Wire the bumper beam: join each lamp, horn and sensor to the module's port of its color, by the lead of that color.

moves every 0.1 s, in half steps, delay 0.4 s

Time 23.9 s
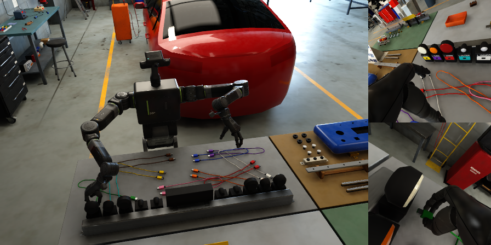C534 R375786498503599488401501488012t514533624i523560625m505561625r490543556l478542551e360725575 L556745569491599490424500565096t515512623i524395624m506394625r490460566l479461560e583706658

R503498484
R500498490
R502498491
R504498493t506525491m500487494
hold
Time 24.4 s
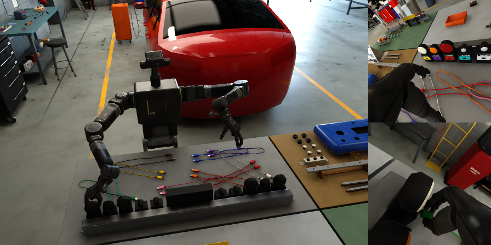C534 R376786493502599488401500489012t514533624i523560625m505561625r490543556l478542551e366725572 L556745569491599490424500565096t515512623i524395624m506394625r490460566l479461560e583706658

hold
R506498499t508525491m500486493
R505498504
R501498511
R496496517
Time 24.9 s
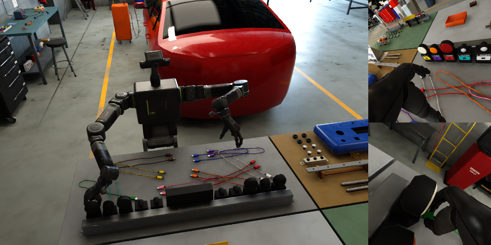C534 R375786491501599488401500489012t510534624i523559625m505562626r490543556l478542551e369726572 L556745569491599490424500566096t515512623i524395624m506394625r490460566l479461560e583706658

R494496523
R492496525
R495498522t505526489m500489495
R497498513
R499498507
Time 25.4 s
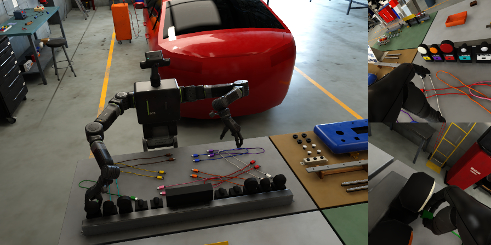C534 R376786493502599488401500488012t514532624i523559625m506561624r490543556l478542551e366725572 L556745569491599490424500565096t515512623i524395624m506394625r490460566l479461560e583706658

hold
hold
hold
hold
hold
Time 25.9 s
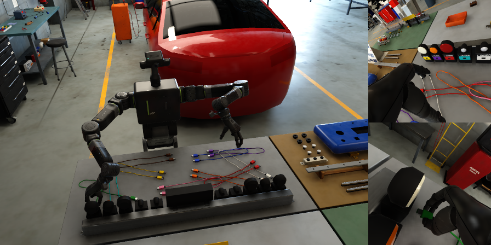C534 R375786497502599487401500489012t514533624i524559625m507561624r490543556l478542551e361725574 L556745569491599490424500565096t515512623i524395624m506394625r490460566l479461560e583706658

R498498496500502500500
R500496490500504500500
R504496483500506500500
R505494478499506502500
R504496480
R501498486500502500500
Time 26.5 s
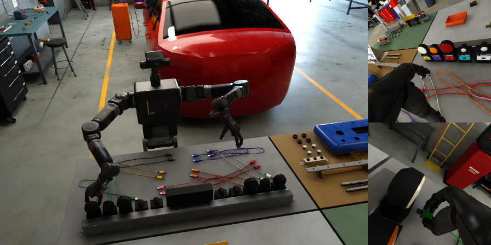C534 R375786497502599487401500490012t514533624i524559625m507561624r490543556l478542551e362725574 L556745569491599490424500565096t515512623i524395624m506394625r490460566l479461560e583706658

R500498490
R502498491t507526490
R504498493
hold
hold
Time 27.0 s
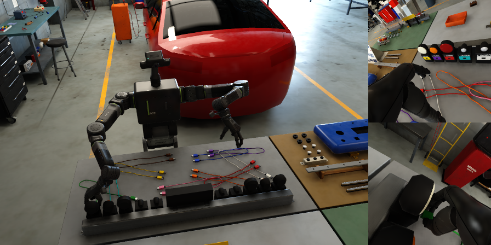C534 R376785492501599488400500494012t513533624i524559625m507561625r490543556l478542551e369725572 L556745569491599490424500565096t515512623i524395624m506394625r490460566l479461560e583706658

R503498497t510526490m498487494
R502498501
R501498508
R497498516
R494498523m500489496
R492498525
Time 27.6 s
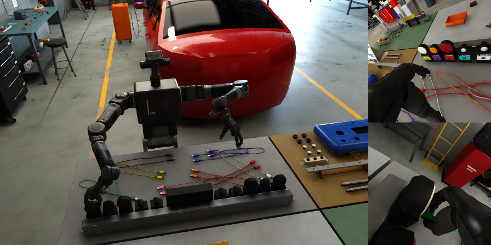C534 R376785492501599488400500494012t513533624i523559625m506561625r490543556l478542551e370725571 L556745569491599490424500565096t515512623i524395624m506394625r490460566l479461560e583706658

R493496521t503527490i497484494m500492497
R496496515
R498498509t502526490
hold
hold
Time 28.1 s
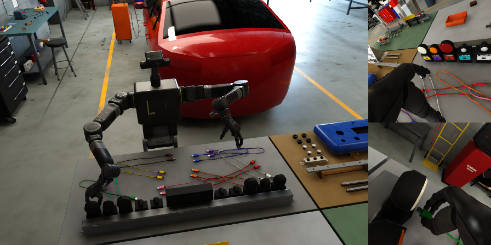C534 R376785496501599487400500493012t518532624i523560625m505559624r490543556l478542551e364725573 L556745569491599490424500565096t515512623i524395624m506394625r490460566l479461560e583706658

Rt501526490
hold
hold
hold
R500500497502494501500
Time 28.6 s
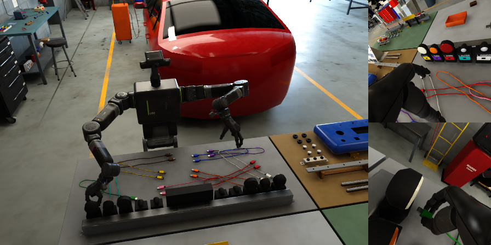C534 R375785497501599487400500493012t517533624i522560625m505559625r490543556l478542551e362725574 L556745569491599490424500565096t515512623i524395624m506394625r490460566l479461560e583706658

R499502492502486501500
R500502484500480500500t501526490i499484494
R499502479500480500500
R501502480500486500500
R503500484
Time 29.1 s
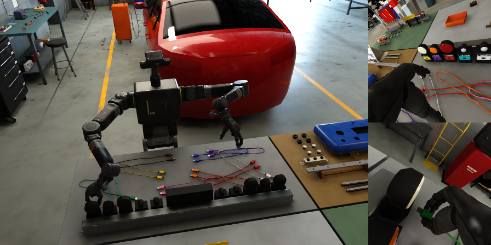C534 R375786497501599488400500490012t516533624i522560625m505559625r490543556l478542551e363725574 L556745569491599490424500565096t515512623i524395624m506394625r490460566l479461560e583706658

R502498488t502526490i497486494m500489495
R501498493
R502498494
hold
Rt506526490i497487495
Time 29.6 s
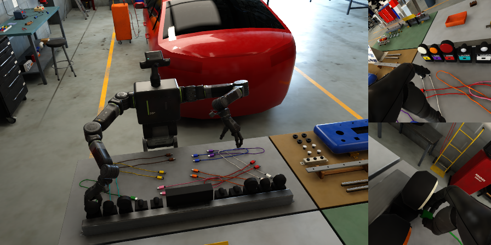C534 R376786492502599489402499479012t514533624i524559625m505561625r490543556l478542551e364725573 L556745569491599490424500565096t515512623i524395624m506394625r490460566l479461560e583706658

hold
hold
R502498501
R501498506t508526490m500488494
R500498513
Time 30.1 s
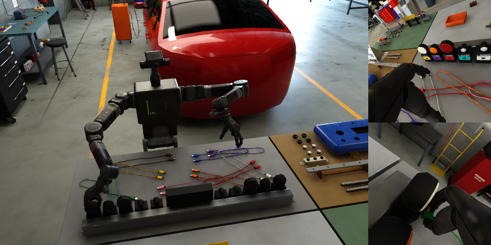C534 R375786492502599489402499479012t511533624i523558625m506561625r490543556l478542551e366725573 L556745569491599490424500565096t515512623i524395624m506394625r490460566l479461560e583706658

R496498520
R492498525
R494496526
R495498522
R497498513
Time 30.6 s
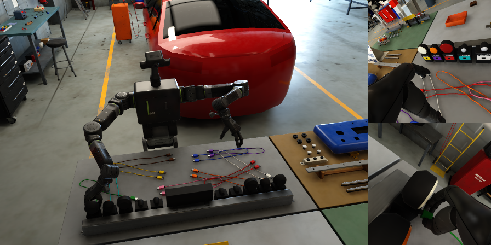C534 R376786493502599489402499479012t515532624i523559625m507560625r490543556l478542551e364725573 L556745569491599490424500565096t515512623i524395624m506394625r490460566l479461560e583706658

hold
hold
hold
hold
R497496510
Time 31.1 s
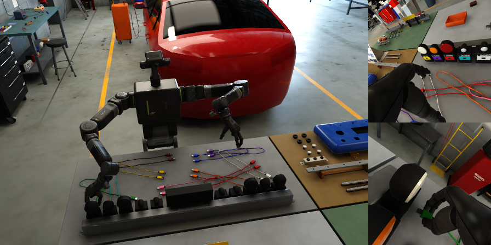C534 R375786498502599488402499479012t515532625i523559625m507560624r490543556l478542551e358725575 L556745569491599490424500565096t515512623i524395624m506394625r490460566l479461560e583706658

R496494520t503526489m499490495
R495490535
R495488547
R501492561500504500500
R508502569498506499500
R511514569498508499500
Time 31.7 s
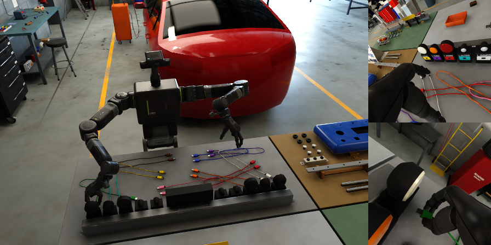C534 R375786499502599489402500479012t515532624i523559625m507560624r490543556l478542551e357724576 L556745569491599490424500565096t515512623i524395624m506394625r490460566l479461560e583706658

R510526560498508499500
R508534540
R505538519501502498500
R502530507
R500520503
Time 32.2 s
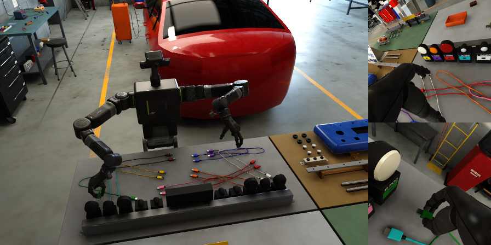C534 R376786514502599487402499482012t514532624i523559625m506560624r490543556l478542551e347724582 L556745569491599490424500565096t515512623i524395624m506394625r490460566l479461560e583706658

R499508502
hold
hold
R499502502t504524491i498487495m499491496
R499506502t503520493i498489496m499493497
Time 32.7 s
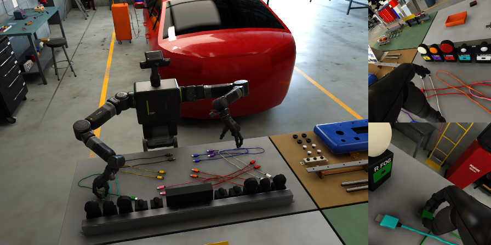C534 R377794520502599487401500485012t514532624i523559625m506560624r490543556l478542551e346728583 L556745569491599490424500565096t515512623i524395624m506394625r490460566l479461560e583706658

R499508502t503518494i499490496m499494498
R499508502t503516495m500495498
R499506502t503515496i499491497m500496499
R500504503t503514496i498492497
hold
R499504502t502513496i498493497m500497499
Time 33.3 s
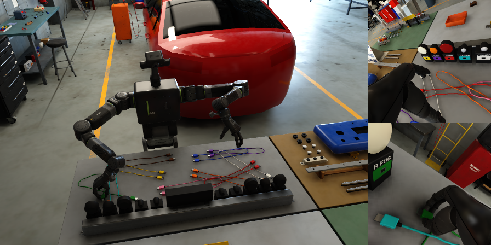C534 R377795520502599487401500485013t514532624i523559625m506560624r490543556l478542551e346728583 L556745569491599490424500565096t515512623i524395624m506394625r490460566l479461560e583706658

Ri499493498m500497500
hold
Rt502512497
R499500502t502519494i498489496m500494498
R499492502t503526490i497486494m499491496
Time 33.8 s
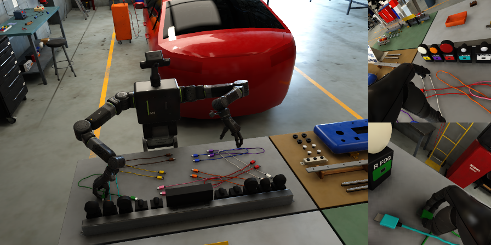C534 R377795520502599487401500485013t515532624i523559625m506560624r490543556l478542551e346728583 L556745569491599490424500565096t515512623i524395624m506394625r490460566l479461560e583706658

R499474502t503527489m499490496
R500446500498500499500i498485495e493470502
R499416502497500500500t504527490
R496388502496500499500
R491390498496500499500
R485404487496500499500
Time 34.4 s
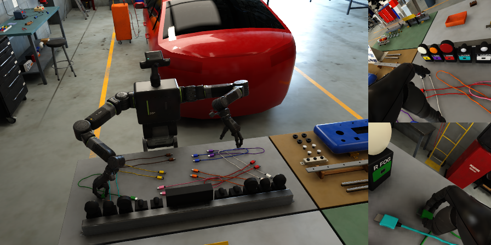C534 R377794520502599487401500485013t514532624i523559625m506560625r490543556l478542551e346727583 L556745569491599490424500565096t515512623i524395624m506394625r490460566l479461560e583706658

R482452472
R484510450503500500500
R493556437506500502500
R500576435506502502500
R506570440
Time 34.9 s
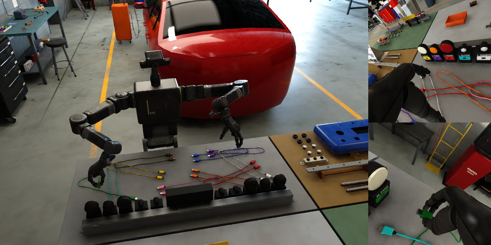C534 R376769519503599484401500485012t514533624i525559626m506561625r490543556l478542551e343717585 L556745569491599490424500565096t515512623i524395624m506394625r490460566l479461560e583706658

R505558450
R504538464
R503520481
R500506490t505526489i496485493m500488495
R500500497500500500500
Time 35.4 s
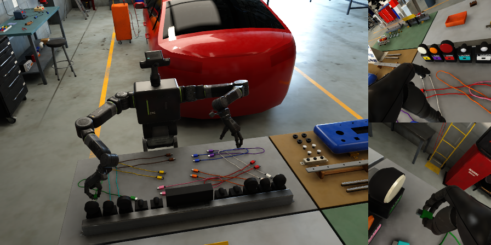C534 R374780504502599488401500486012t514533624i525559626m506561625r490543556l478542551e353721578 L556745569491599490424500565096t515512623i524395624m506394625r490460566l479461560e583706658

hold
hold
R501498496500502500500
R502498488499504502500
R504498480499504502500
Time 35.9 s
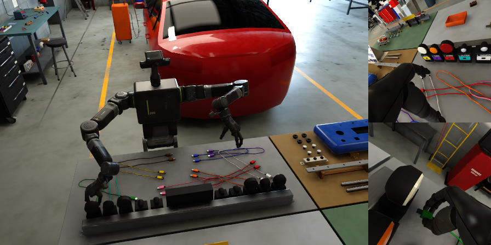C534 R375786498502599487401500486012t514532624i524559625m506560625r490543556l478542551e359724575 L556745569491599490424500565096t515512623i524395624m506394625r490460566l479461560e583706658

R504498477497504500500
R502498478
R501498483500502500500
R502498488
R502498491
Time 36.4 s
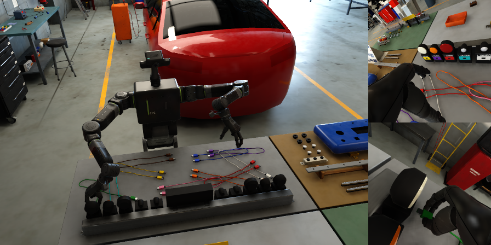C534 R375786495501599487401499488012t515533624i524559625m506560625r490543556l478542551e363725574 L556745569491599490424500565096t515512623i524395624m506394625r490460566l479461560e583706658

hold
hold
hold
R504498495496498499500
R505498494494498498500
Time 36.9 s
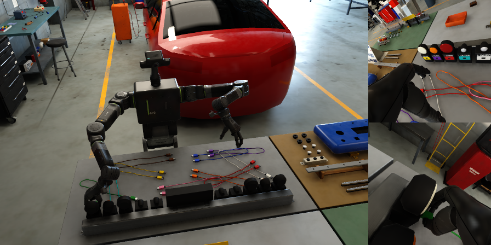C534 R376786491501599487401499490012t514533624i523559625m506560625r490543556l478542551e369725572 L556745569491599490424500566096t515512623i524395624m506394625r490460566l479461560e583706658

R506498492
R506496492500500500500
R507496495
R504496498
R504496498501498498500
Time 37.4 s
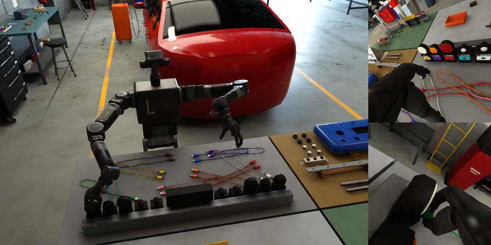C534 R376786491501599486401500489012t513533624i523559625m506561625r490543556l478542551e368725572 L556745569491599490424500565096t515512623i524395624m506394625r490460566l479461560e583706658

hold
hold
R504498498493498499500t506526490
R503498500488498498500
R503500500483500496500
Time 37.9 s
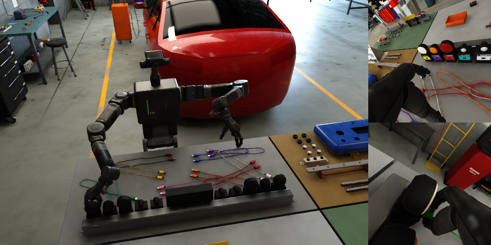C534 R376786491501599487401499490012t514533624i523559625m506560625r490543556l478542551e369725572 L556745569491599490424500565096t515512623i524395624m506394625r490460566l479461560e583706658

R504500501481500495500
R503498500490498497500
R504496495503498500500
R505496494516500503500
R506494492523500504500
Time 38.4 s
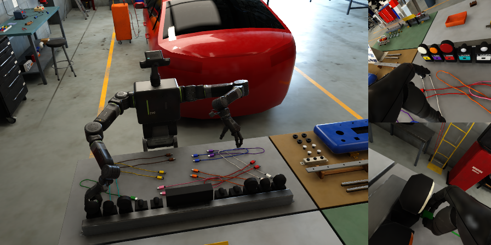C534 R376786491502598479401500490012t514533624i523559625m506560625r490543556l478542551e366725573 L556745569491599490424500565096t515512623i524395624m506394625r490460566l479461560e583706658

R506494492520498504500
R505496494514498501500
R503498497498498499500
R500498500484500497500
R501498496484500497500
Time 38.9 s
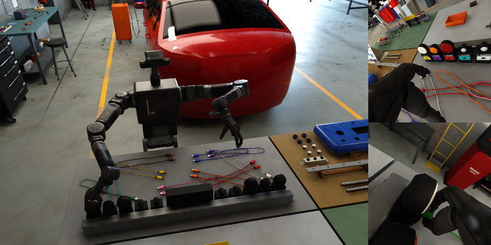C534 R376786491500599489401499490012t514533624i523559625m506560625r490543556l478542551e369725572 L556745569491599490424500565096t515512623i524395624m506394625r490460566l479461560e583706658

R505498491
R506498489
R507498488
R506496492500498500500
R504496495
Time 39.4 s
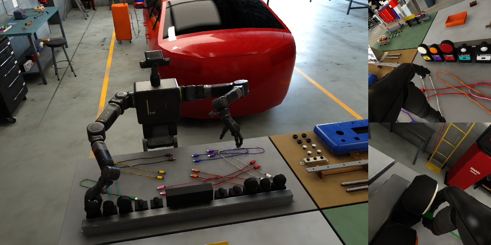C534 R376786491501599485401499490012t514533624i523559625m506560625r490543556l478542551e369725572 L556745569491599490424500565096t515512623i524395624m506394625r490460566l479461560e583706658

R503498500501498498500
R502496504
hold
hold
hold
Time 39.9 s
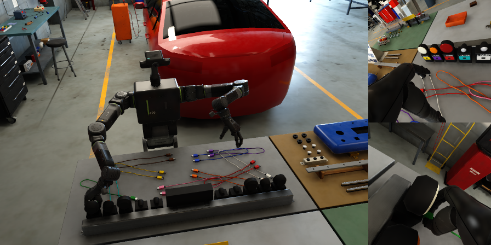C534 R376786490500599486401499490012t514533624i523559625m506560625r490543556l478542551e370725571 L556745569491599490424500565096t515512623i524395624m506394625r490460566l479461560e583706658

Rt504520494i498488496m499491496
Rt501507498i499496499m500497499
Rt500499500i500501500m500501500
R502498501t500499500i500501500m500501500
Rt500498500i500501500m500502500
Rt500498500i500502500m500502500
Rt500496500i500503500m500504500
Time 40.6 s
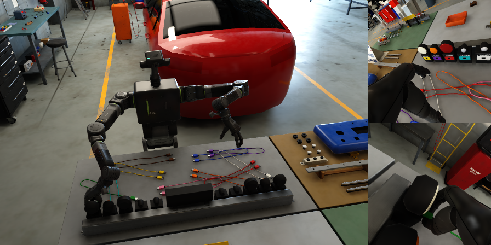C534 R376786491501599487401499489013t515532625i523560625m506560625r490543556l478542551e369725571 L556745569491599490424500565096t515512623i524395624m506394625r490460566l479461560e583706658

Ri500503499
hold
Ri500501500r500498502l500499501
R497498503r500499504l500499503
R495498512t500501500r500497504l500499503
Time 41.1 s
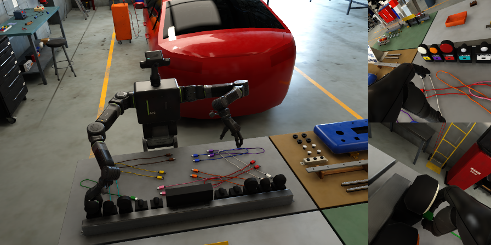C534 R377786491501599486401500489020t515529624i523564626m506564626r490543556l478542551e369725571 L556745569491599490424500565096t515512623i524395624m506394625r490460566l479461560e583706658

R495498522500498500500r500499506l501499506
R492500532501496498500r500499503l500500504
R491500539501494498500r500500502
R491500536r500500502l500500502
R494500529500496500500
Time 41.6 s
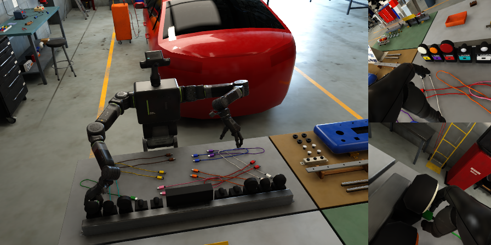C534 R377786491501599486401500489024t514527624i523566625m506566626r490541559l478541553e368725572 L556745569491599490424500565096t515512623i524395624m506394625r490460566l479461560e583706658

R496500517r500500502
Rr500500502
Rl501499501
hold
hold
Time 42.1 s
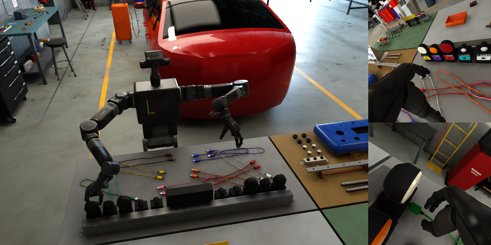C534 R375786500502599487401500485024t515528624i523566625m506566626r490540564l478540559e357724576 L556745569491599490424500565096t515512623i524395624m506394625r490460566l479461560e583706658

R500496500t500505500i500495500m500494500
R501496498
R503498497t500505500i500495500m500494500
R503498497t500505500i500495500m500494500
Rt500505500i500495500m500494500
R500498500t500505500i500495500m500494500
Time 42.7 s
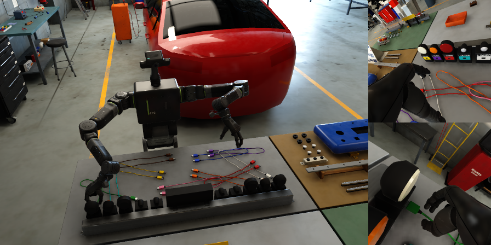C534 R375786500502599487401500485019t515530625i523563626m506564626r490540566l479539560e357724576 L556745569491599490424500565096t515512623i524395624m506394625r490460566l479461560e583706658

R498498499t500505500i500494500m500494500
R498498496t500505500i500494500m500494500
R500498490t500506499i500499499m500494499
R503498484t501508499m500494499
R504496480t502511497i499494498m499495497
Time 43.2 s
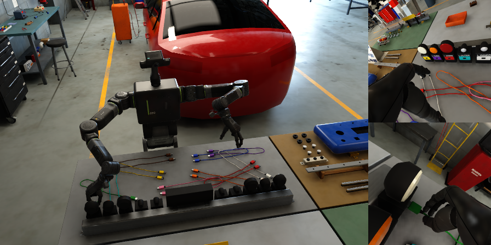C534 R375786499502599487401500485002t515537625i524556626m506554626r490540566l479539560e358724576 L556745569491599490424500565096t515512623i524395624m506394625r490460566l479461560e583706658

R505494478t505523492i498488497m499490494r500500498l500500498
R508494478t505517494i499491498m499492495r500500497
R511494478t505511496i499495498m499494497l500500497
Ri499495498r500501498l500501498
R511496483t505512497
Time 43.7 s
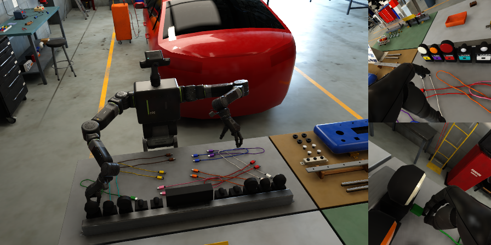C534 R375786497501599488401500485000t511538625i523553625m506551627r490540566l479539560e361724575 L556745570491599490424500566096t515512623i524395624m506394625r490460566l479461560e583706658

R506498492
R506498499
R504498498
hold
hold
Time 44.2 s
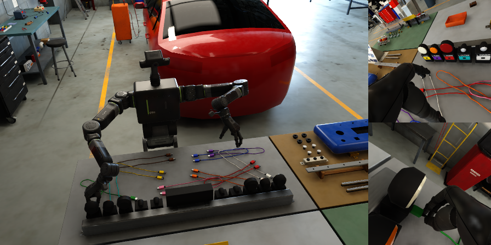C534 R375786497501599488401500486000t510538625i523552626m506550626r490541562l479540556e362724574 L555745570491599489424500565096t515512623i524395624m506394625r490460566l479461560e583706658

hold
R508498491
R509498486
R511496481
R513496475
R515496476
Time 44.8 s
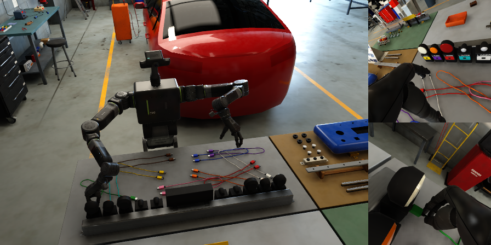C534 R375786497502599487401500485000t510538625i524552626m506550626r490541562l479540556e361724574 L556745570491599490424500565096t515512623i524395624m506394625r490460566l479461560e583706658

R514496480
hold
R514496483
hold
R512494482
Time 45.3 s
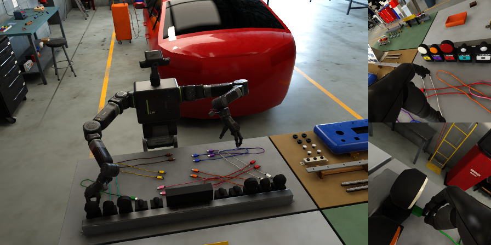C534 R375786496501599488401499486000t510538625i523552626m506551626r490541562l479540556e363724574 L555745570491599489424500566096t515512623i524395624m506394625r490460566l479461560e583706658

R510496482
hold
R510498482
R508500481
R510500482
R511502483
R511502486
R510502490
